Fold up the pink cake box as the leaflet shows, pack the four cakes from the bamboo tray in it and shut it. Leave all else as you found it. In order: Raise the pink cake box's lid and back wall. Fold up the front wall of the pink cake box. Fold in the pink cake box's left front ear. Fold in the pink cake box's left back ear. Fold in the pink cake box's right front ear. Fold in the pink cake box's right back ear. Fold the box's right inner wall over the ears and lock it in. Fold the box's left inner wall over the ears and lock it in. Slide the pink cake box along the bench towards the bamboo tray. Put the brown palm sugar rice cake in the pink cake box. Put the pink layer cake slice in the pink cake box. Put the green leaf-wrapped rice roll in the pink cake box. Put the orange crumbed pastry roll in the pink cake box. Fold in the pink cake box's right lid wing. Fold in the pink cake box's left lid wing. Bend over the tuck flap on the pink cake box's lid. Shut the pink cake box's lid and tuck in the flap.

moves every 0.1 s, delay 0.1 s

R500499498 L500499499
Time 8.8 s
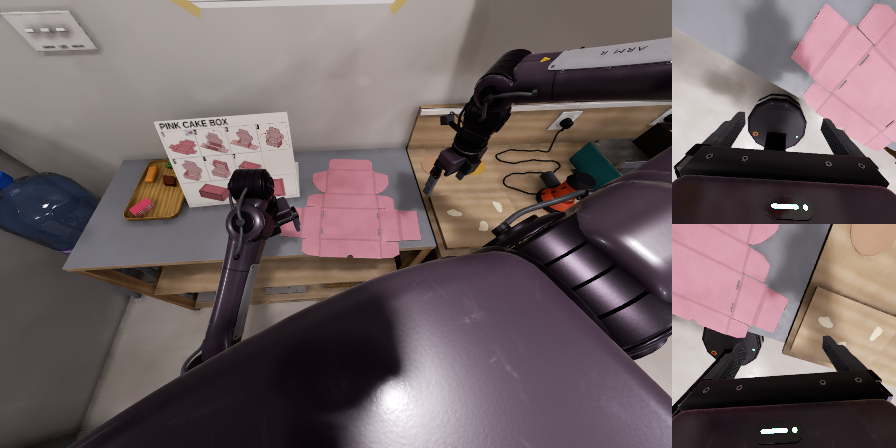C560 R580629353500600500588500547110e610523295 L463643318500600500588500547110e450621234 E472559

B501499496
B504497485
B508495469
B511493455
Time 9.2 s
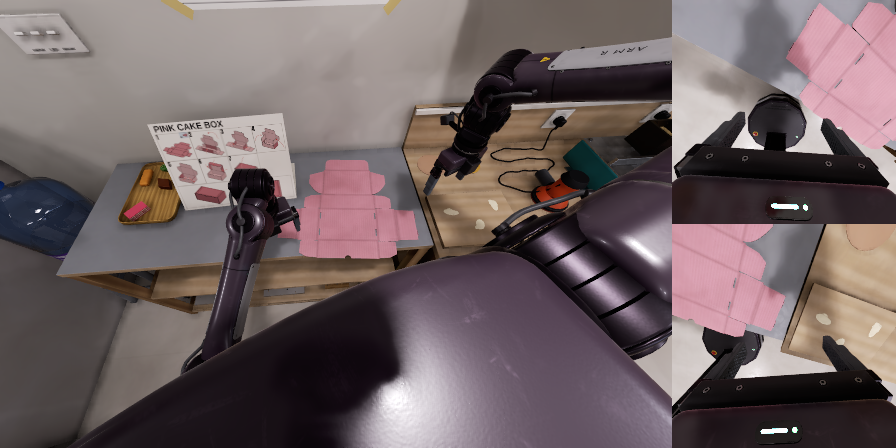C560 R580629353500600500588500547110e611523296 L463643318500600500588500547110e451621235 E472559

B514491444
L500500499 B516489437
B518488431
B518488430
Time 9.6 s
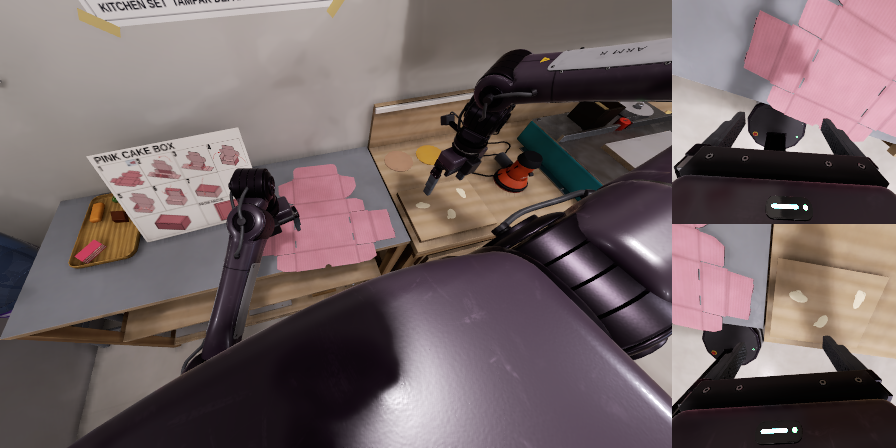C560 R580629353500600500588500547110e608523296 L463643318500600500588500547110e450621231 E472559

B517488432
B515489438
B513491447
B510493459
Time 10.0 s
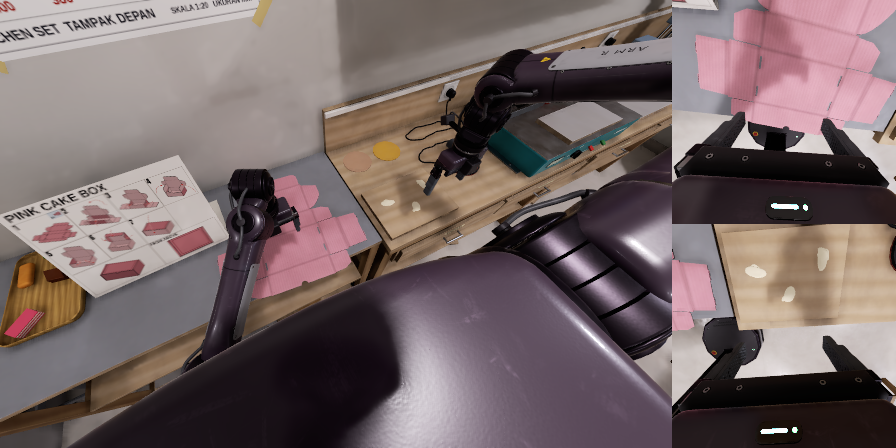C560 R580629353500600500588501547110e608523295 L463643317500600500588500547110e450621231 E472559

B507495473
B503498487
hold
hold
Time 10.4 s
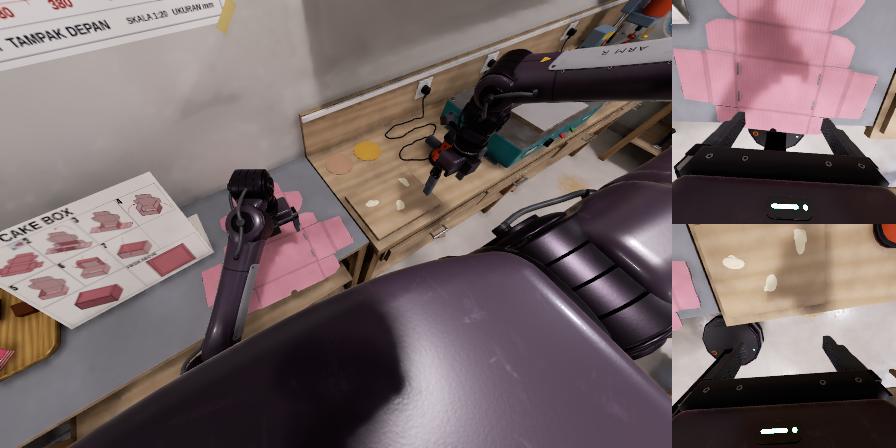C560 R580629353500600500588500547110e610522294 L462643317500600500588500547110e450621233 E472559

hold
hold
hold
hold
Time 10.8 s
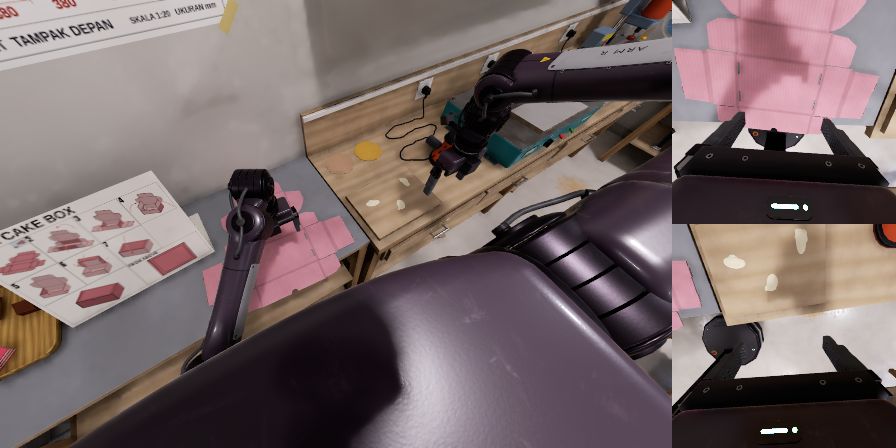C560 R580629353500600500588500547110e610523295 L463643318500600500588500547110e450621234 E472559

L499499501501501501500
L497498506504502502500
L496496513507503504500
L497494520510504507500
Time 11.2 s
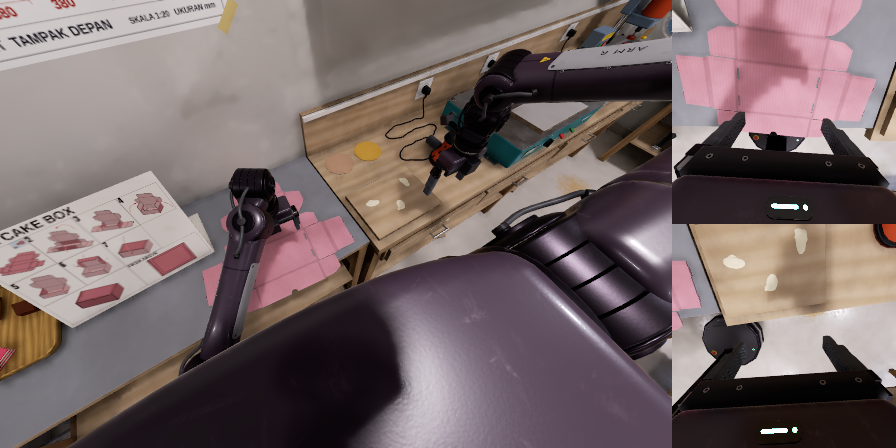C560 R580629353500600500588500547110e610523295 L462643321497600505590501544110e449620235 E472559

L497492526512506508500
L498489531515507509500
L500486536518509510500
L503484539519512510500
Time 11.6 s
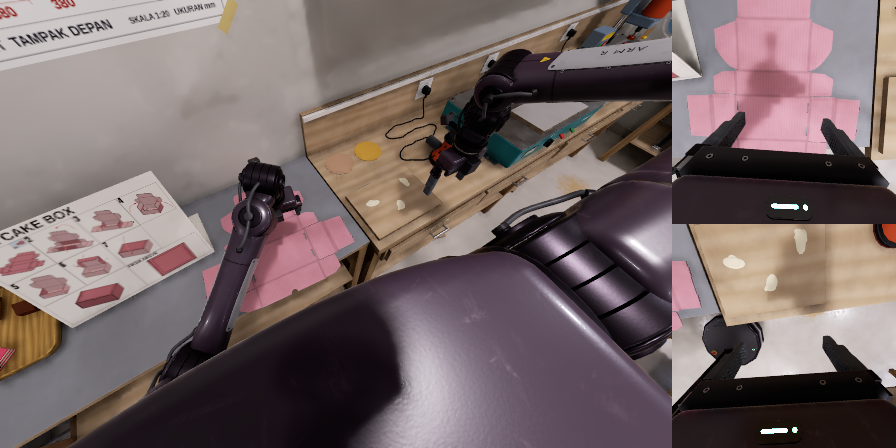C560 R580629353500600500588500547110e610523295 L461639333486596524593505536110e444619238 E472559

L508482541520514510500
L513480542521517510500
L518481540521520508500e478486514
L523483536520522507500e474483515
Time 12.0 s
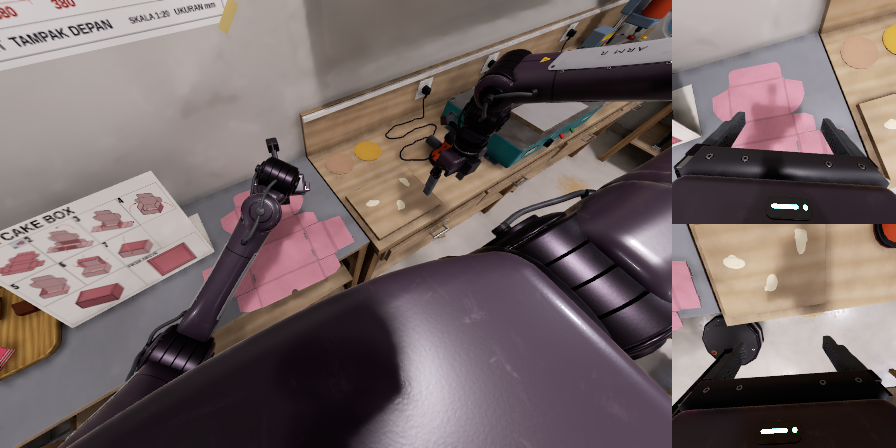C560 R580629353500600500588500547110e610523295 L466631352481581555598512516110e436614244 E472559

L527487529518524506500e474480515
L530492522515526504500e474478515
L530499513511527502500e473474515
L526507503505526500500e473470515
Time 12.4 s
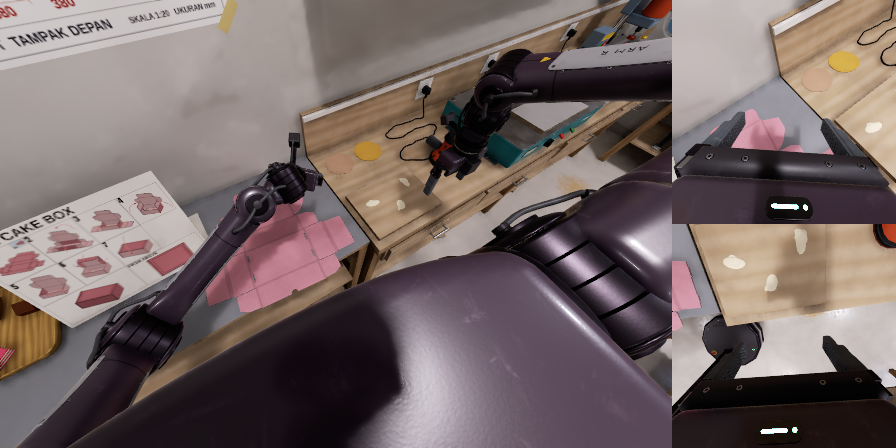C560 R580629353500600500588500547110e610522294 L480627365504562578596520479110e421602252 E472559

L519514493499523498500e473464516
L507520483491518495500e474460515
L493520477485510493500e477459514
L481517475481501493500e482460512
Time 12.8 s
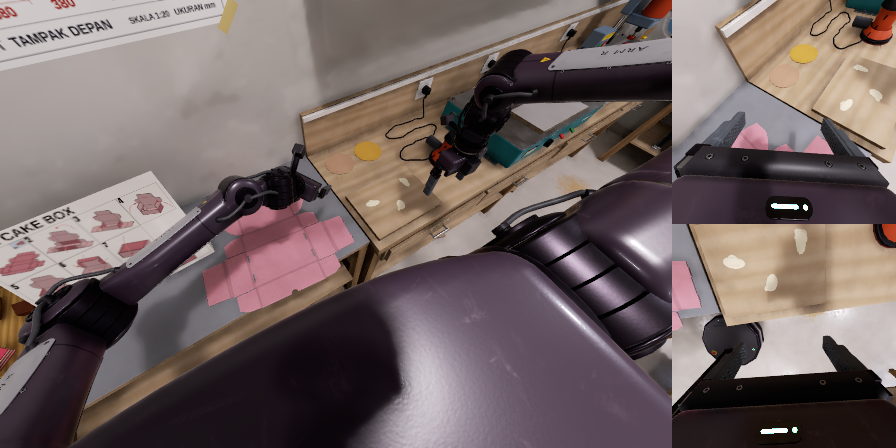C560 R580629353500600500588500547110e610523294 L484635360527569567588511454110e410586258 E472559

L474513475480494494500e487462511
L469508477480488496500e490464509
L465505478481485498500e493466508
L462502480483483499500e494467506
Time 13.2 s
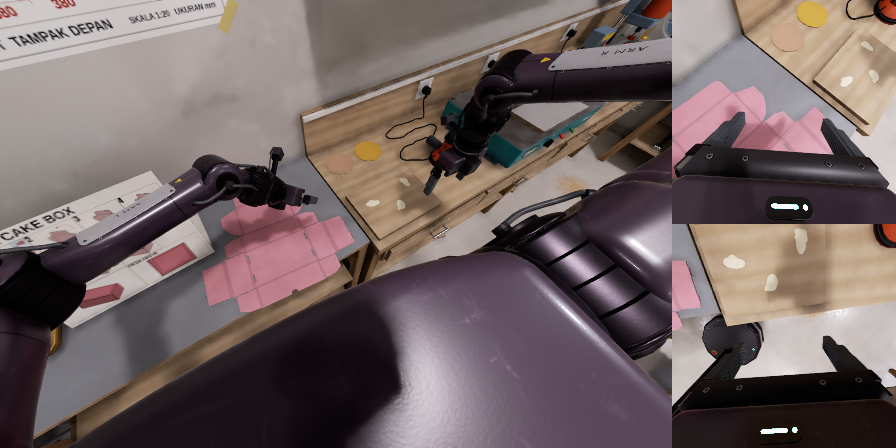C560 R580629353500600500588500547110e610523294 L470640350523584549594493468110e404570260 E472559

L461500480484481500500e495471504
L460497480486479501500e496472503
L461495481487479502500e497473502
L462493482489479502500e499474502
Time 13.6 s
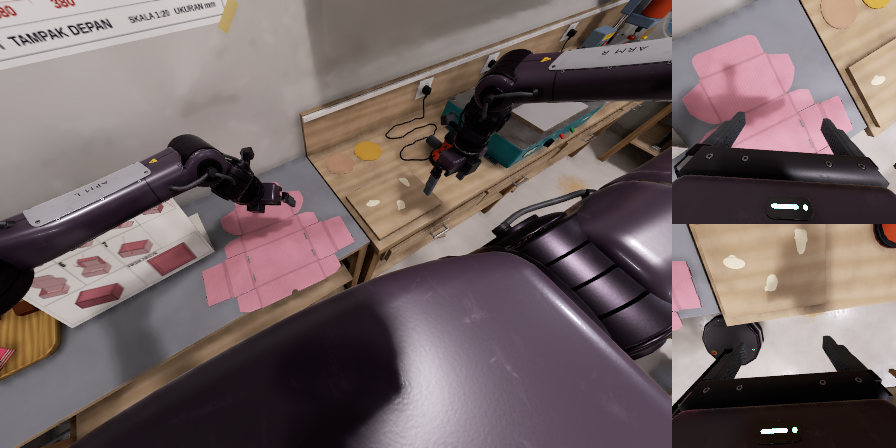C560 R580629353500600500588500547110e610522294 L455639343511592537599489496110e401560261 E472559

L465492483491480503500e499477501
L468491484492482503500e500482501
Re499501504 L471491486493484503500e501485501
L475492487495485503500e501485500
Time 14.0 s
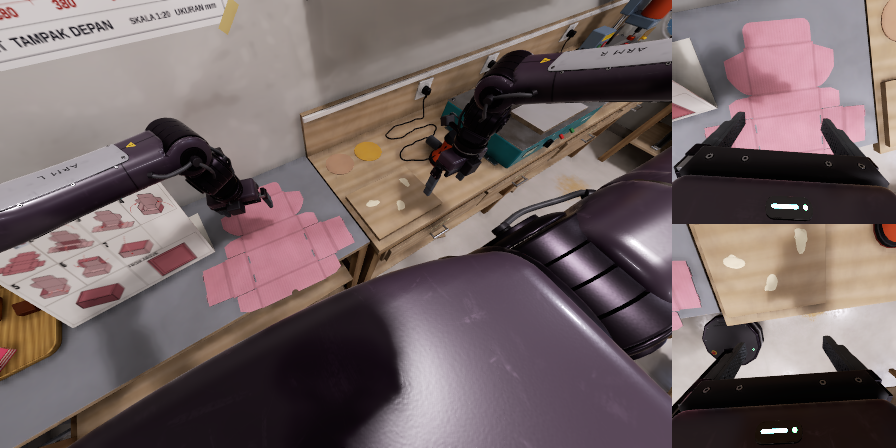C560 R580630353500600500588500547110e610523294 L440637336499597525596495526110e400551260 E472559

L480493489496488502500e502488501
L485493492497491502500
L490495494498494502500
L496498496
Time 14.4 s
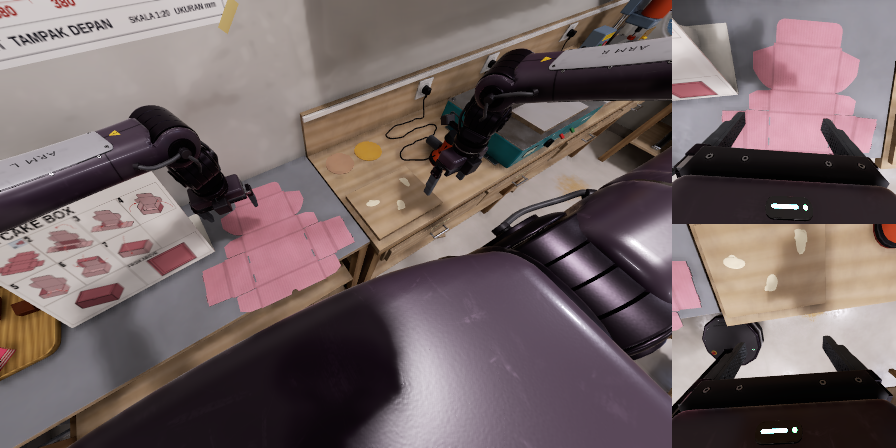C560 R580629353500600500588500547110e610522294 L432633332491598519590500543110e399545260 E472559

L499499498
hold
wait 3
L499499497
hold
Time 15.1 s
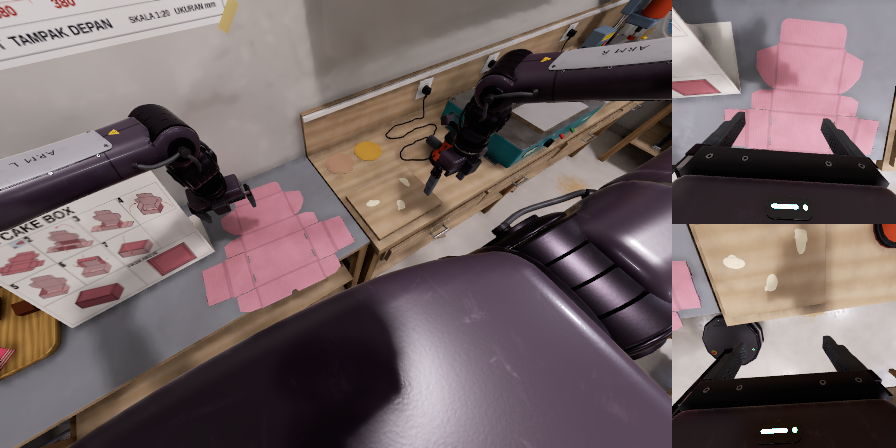C560 R580629353500600500588500547110e610522294 L432633332491598518590500543110e399545259 E472559

hold
L500499498
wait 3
R499500497500501501500
R497502495500502502500e503508501
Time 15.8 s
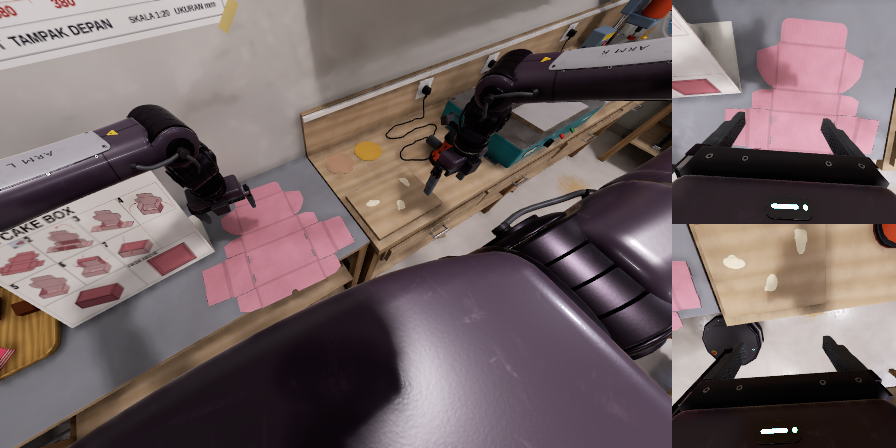C560 R580629353499600500589501546110e611522294 L432633332491598518590500543110e399545259 E472559

R495505494499503503500e506512500
R493507493499504505500e506515500
R490509492498504506500e507518500
R485511491497505507500e507522501
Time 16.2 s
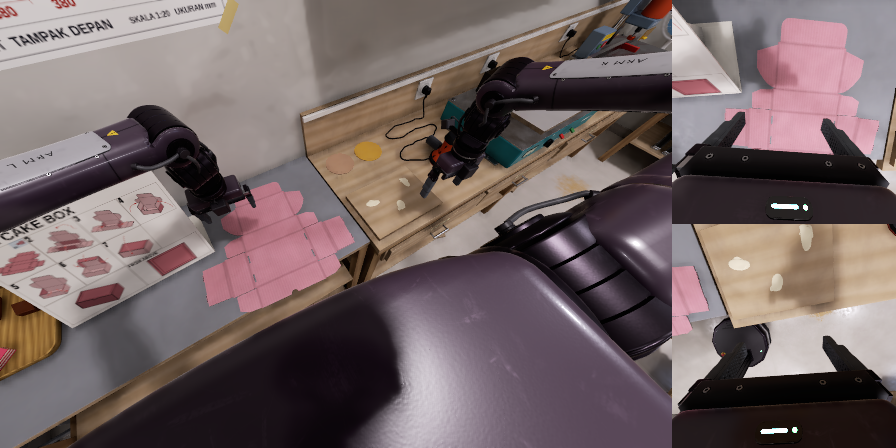C560 R577633350492600498591508541110e613528293 L432633332491598518590500543110e399545259 E472559

R481512490497505508500e507524501
R476513489497505509500e507528501
R470513488496505509500e505529503
R464513488495504510500e501533507
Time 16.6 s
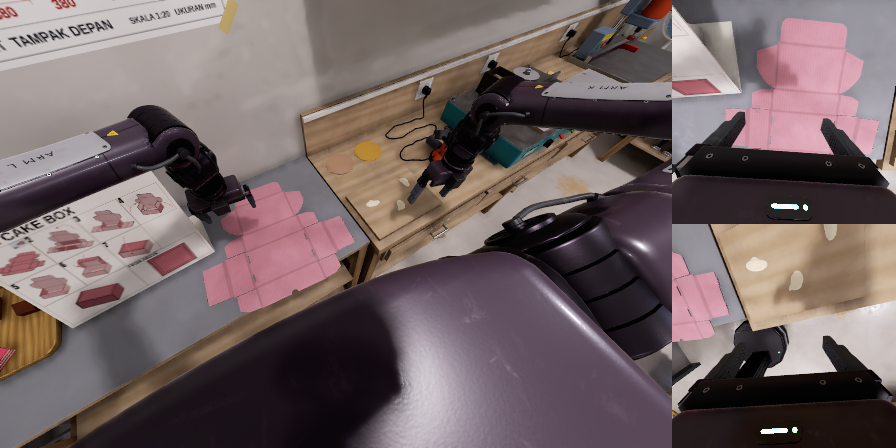C560 R567639347479597493592522533110e616538293 L432633332491598518590500543110e399545259 E472559

R458512488495502511500e499534509
R452510488495501511500e497535512
R447508487494500510500e492535515
R443505486494498510500e489532519
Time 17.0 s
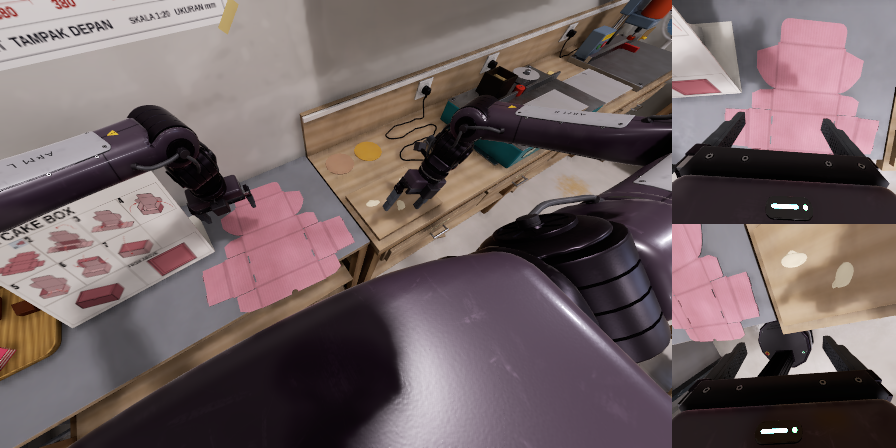C560 R549644342465593487588537529110e616548296 L432633332491598518590500543110e399545259 E472559

R442501486494496509500e484529520
R441497486495495508500e479526525
R443496485496494505500e475521527
R445496489497494502500e470517529
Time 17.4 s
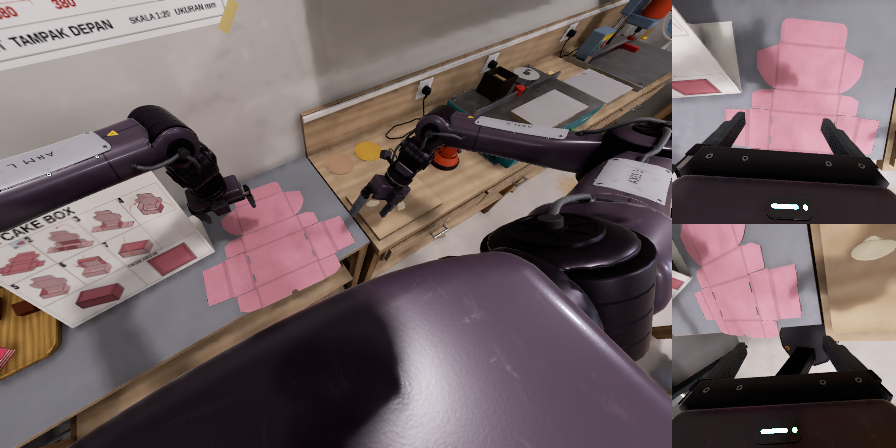C560 R523644336455586476581551530110e610561304 L432633332491598518590500543110e399545259 E472559

R450498493499496499500e466511531
R455499498502498496500e464505530
R460499502504498494500e462498529
R465499505506498492500e460493527
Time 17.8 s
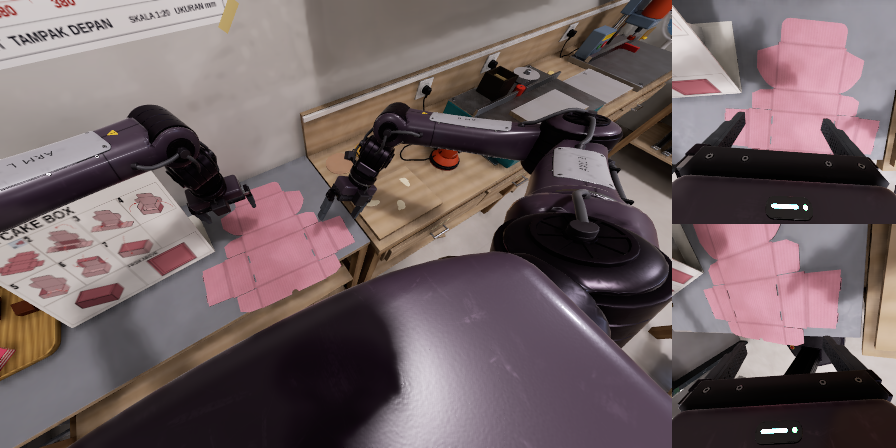C560 R500644335461588474581547536110e592564320 L432633332491598518590500543110e399545259 E472559

R470497507508499491500e459488525
R474495510509500491500e461484521
R478493513511500492500e464480517
R483492516512500492500e465479514
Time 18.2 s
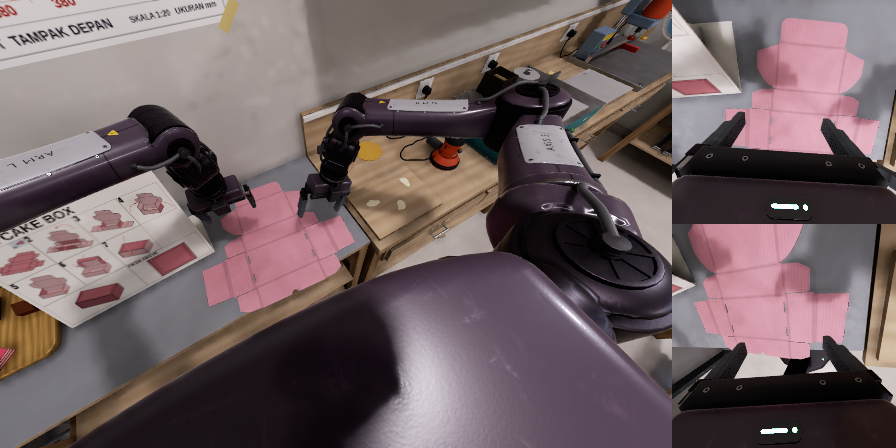C560 R489642339472595484585532541110e579560327 L432633331491598518590500543110e400545259 E472559

R487491517512500492500e467477511
R489489518512501493500e470477508 Le502501502
R492488519512501494500e474478505
R494488517511501494500e477480503
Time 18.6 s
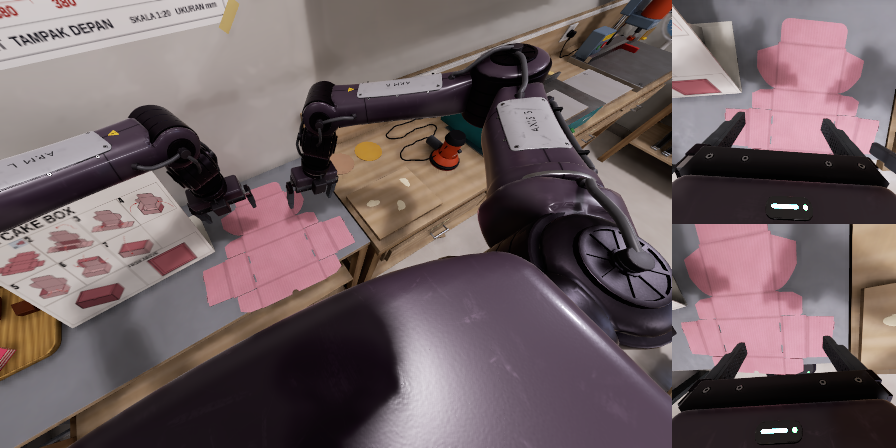C560 R483639348484599504589512545110e564548332 L432634331491598518590500543110e400545259 E472559

R496489515510501495500e479483501
R497490513509502496500e485486500
R498490510507501498500e488489500
R499494506504500498500e491493500
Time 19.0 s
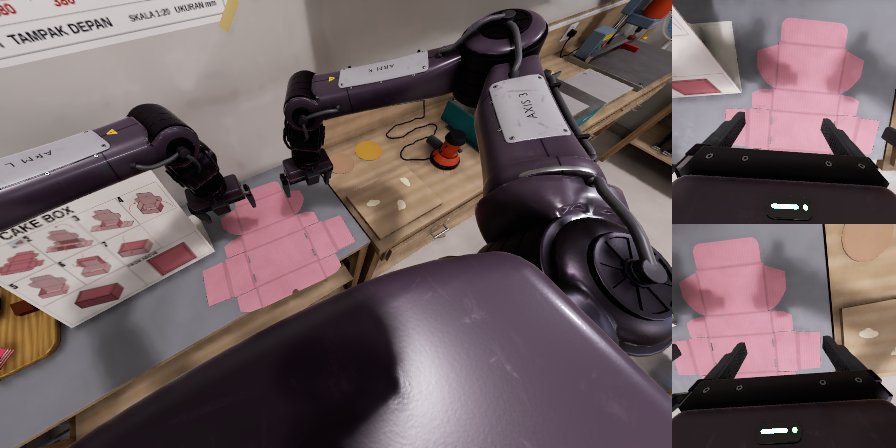C560 R482634354490598516590502544110e559542333 L432633331491598518590500543110e400545259 E472559

R500497503502500499500
hold
hold
hold
hold
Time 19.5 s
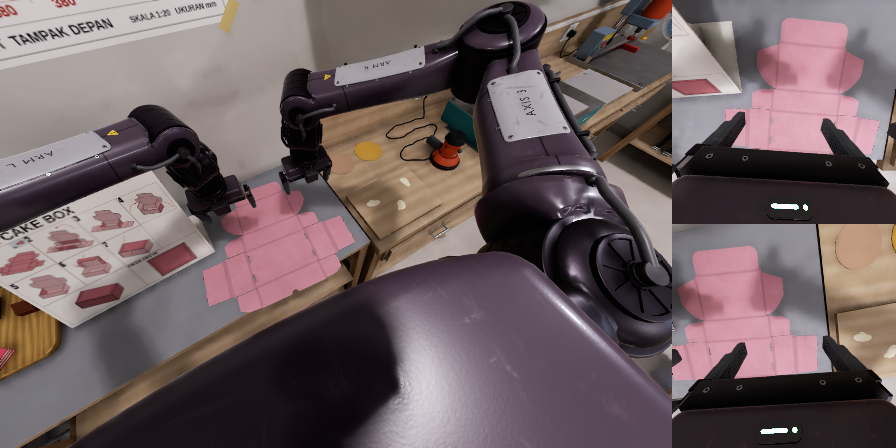C560 R482633356491598519590500544110e557540332 L432633331491598518590500543110e400545259 E472559

hold
R500499497
hold
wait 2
R500503498e497504500 L500503499e502503502
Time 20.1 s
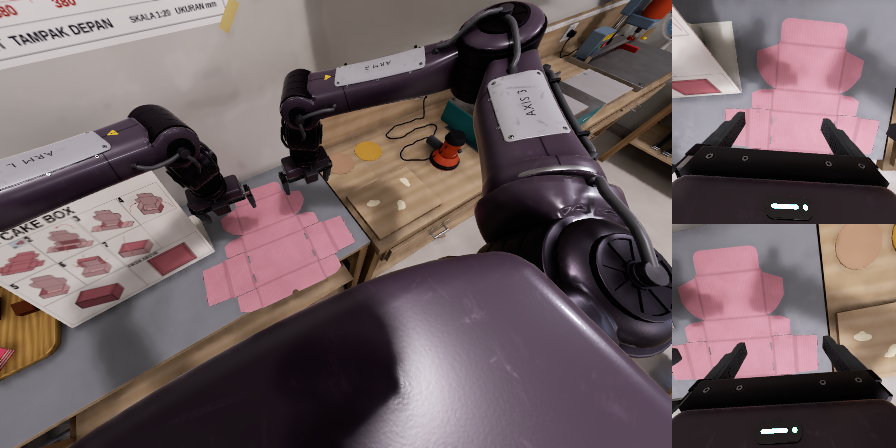C560 R482633356491598519590500544110e557540332 L432633331491598518590500543110e400545259 E472559

R500510498e497512500 L500510499e502511502
R500518499e498520500 L500518499e501520501
R500523499e498524501 L500523499e501524501
R501524499e497523501 L500524499e501523502
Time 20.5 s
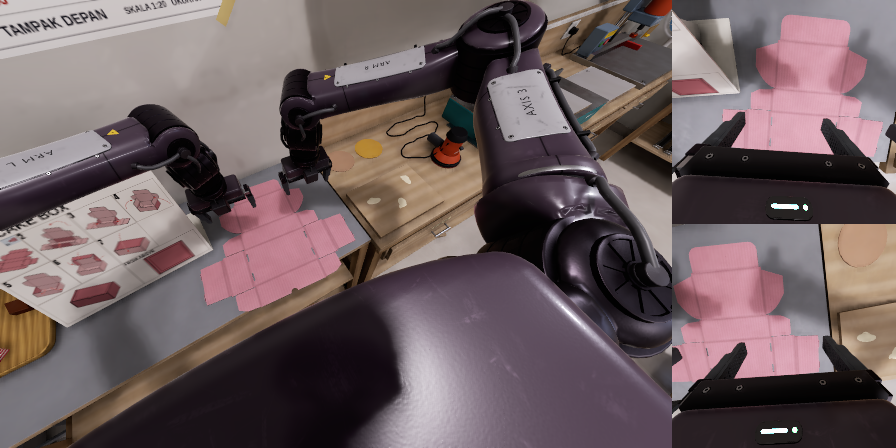C560 R482633356491598519590500544110e557539333 L432633332491598519590500543110e400544259 E472559

R500519499e497519500 L500519498e501519501
R500518498e497520500 L500518498e501520501
R500515498e498520500 L500515498e501520501
R500508499e499513500 L500509498e501513501
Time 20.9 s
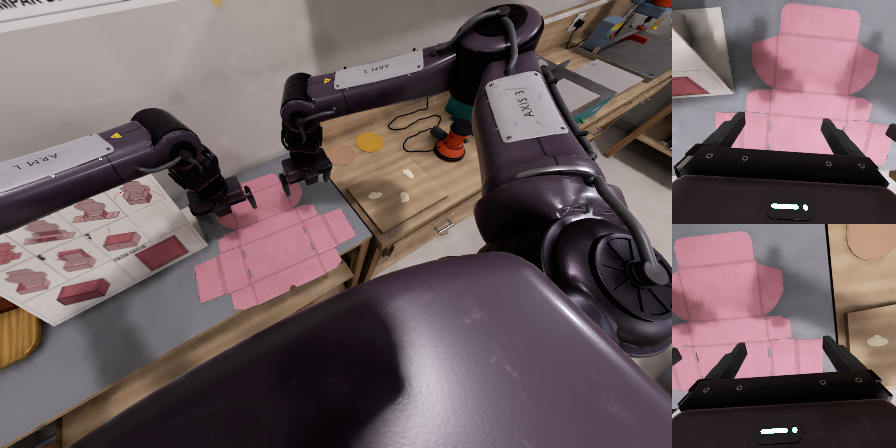C560 R482634355491598519590500544110e557540333 L432634332491598519590500543110e400545259 E472559

hold
hold
hold
R501500498
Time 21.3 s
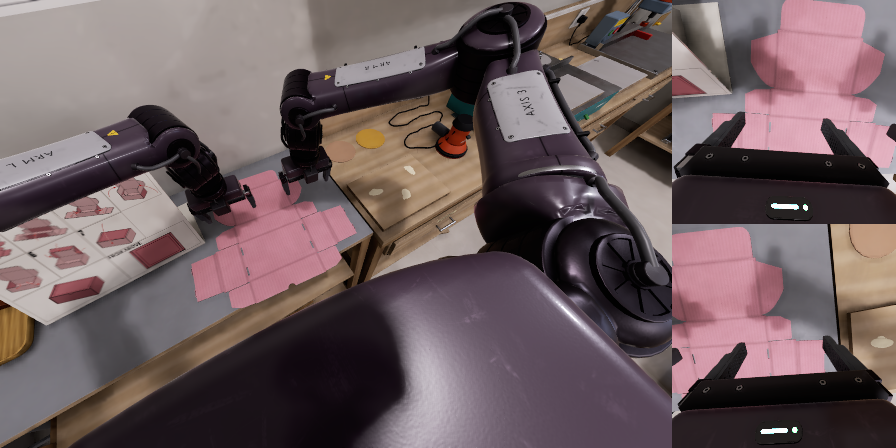C560 R482633356491598519590500544110e557540333 L432633331491598519590500543110e400544259 E472559

hold
E510499
E535496
E568491
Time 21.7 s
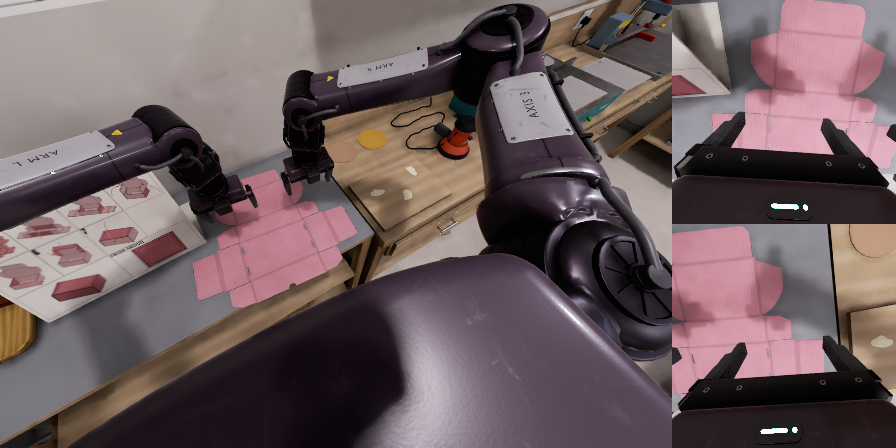C560 R488633356492598519592500539110e562540330 L437634335492598519592500539110e401545264 E475559

E598488
E614486
E613486
E593488
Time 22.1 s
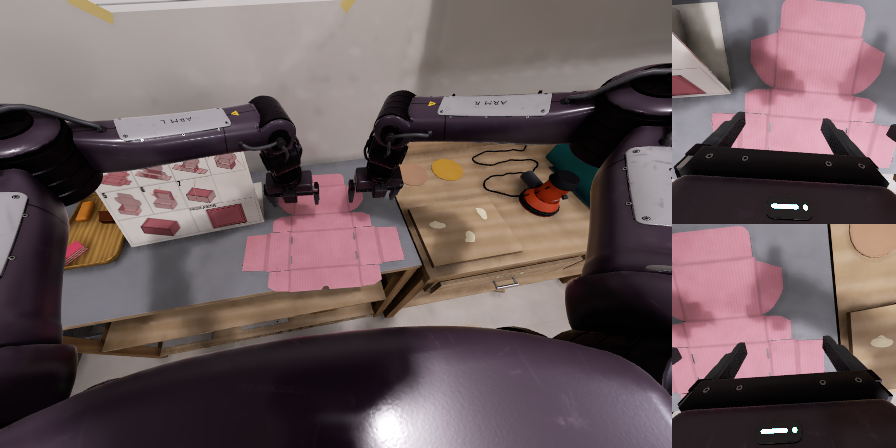C557 R537634352500598521600500502110e596541299 L482635351499598521600500501110e422546300 E497556

E559492
hold
hold
hold
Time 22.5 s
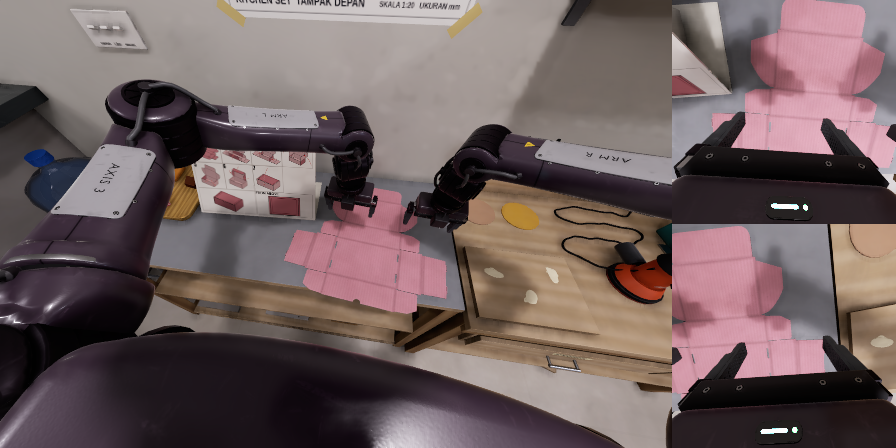C555 R568635339505598520597500476110e611542273 L515635352505598520597500475110e443546318 E512554

hold
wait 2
R503507519501500501460 L505507518503500499500
R507514539502501501460 L510514538506499498500
R510518547503501501460 L511518546507499498500
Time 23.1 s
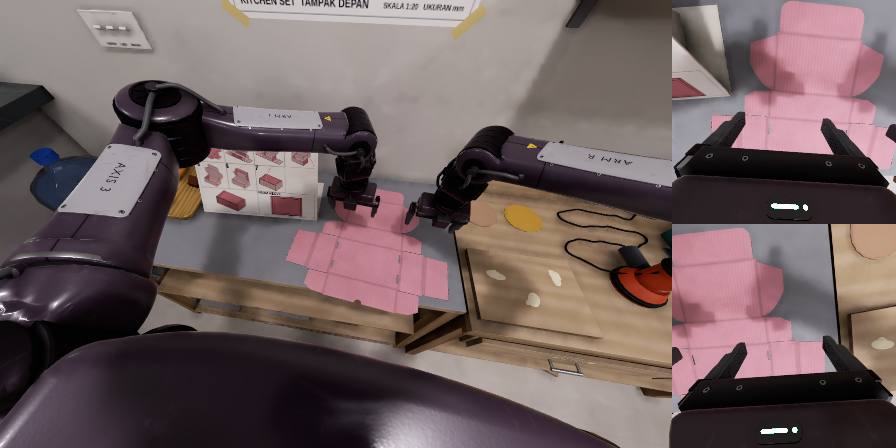C555 R570637345504598521597501475110e608545276 L517637358506597523597500475110e448549319 E513554

R509518547503500502500e476513520 L512518546507500498500
R508520544504500502500e483506512 L511519542508500498500e526515499
R507522539504500501460e472522519 L509523537508500497500e525516496
R504532527503500500464e474531516 L506531526508500497500e518524496
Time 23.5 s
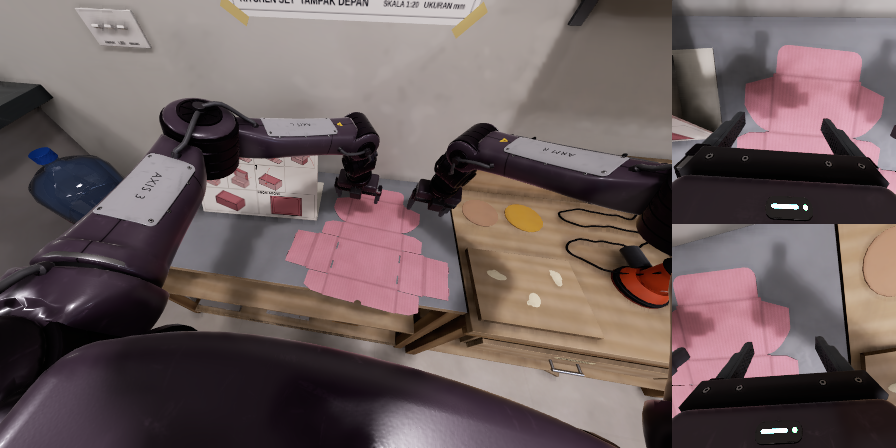C555 R574645362502597525597505474082e600548281 L522645375508595531597500475110e455553318 E513554

R501540514503500501500e481531510 L503537514508500498500e514529496
R500527505503500501500 L501525505e507519496
L500507500e504507498
R499499498 L499499498501500499500
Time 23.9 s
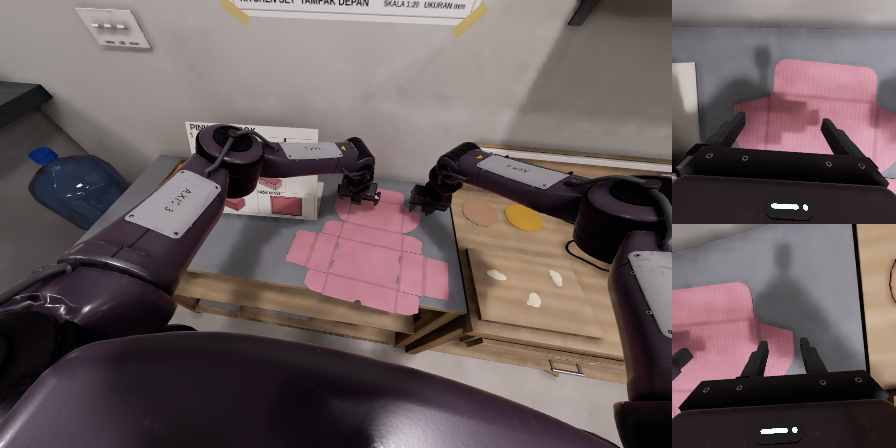C555 R575659370501596528596507474046e593558285 L524658383510591540597500475110e460562316 E513554

hold
hold
hold
hold
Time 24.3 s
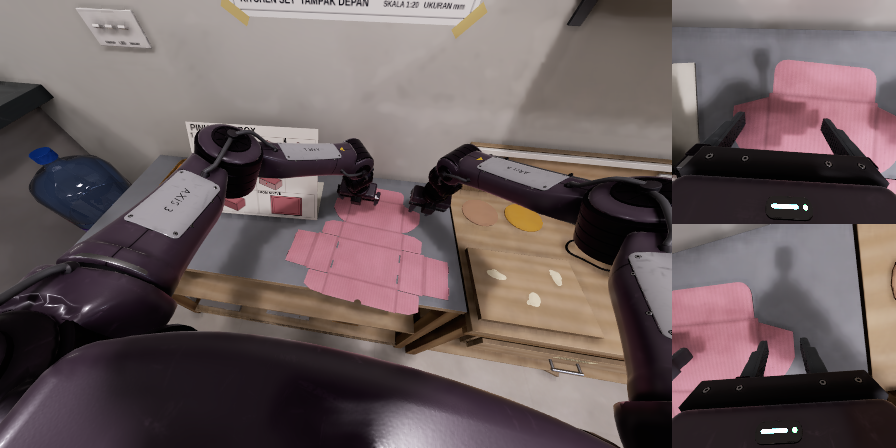C555 R575659370500596529596507474046e594558285 L524658383511591541597499475110e460562317 E513554

hold
hold
hold
hold
R499506498 L499509499
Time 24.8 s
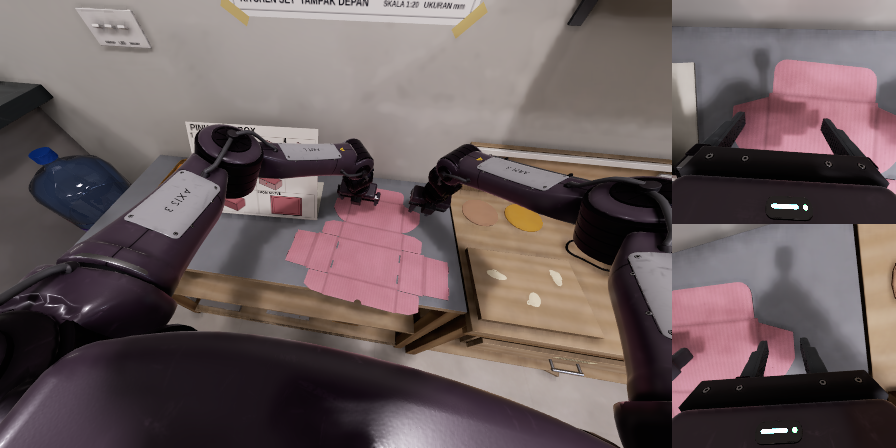C555 R575659370500596529596507475046e594558285 L524658383511591541597499475110e460562317 E513554

R498512498 L499518499501501501500
R497513498 L499516499
R497509499 L498509499
R497506499 L499506498
